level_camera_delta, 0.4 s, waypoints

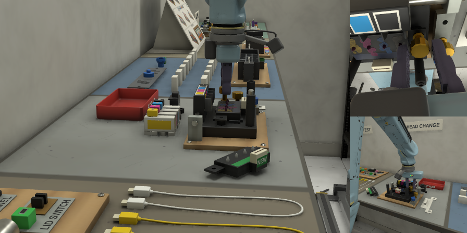R 99 216 976, 0 100 0, 2 0 100, 27. Base. Camera 1141, 0 27 96, 100 1 0

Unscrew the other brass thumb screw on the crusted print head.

R496500503500540500485 B500500500
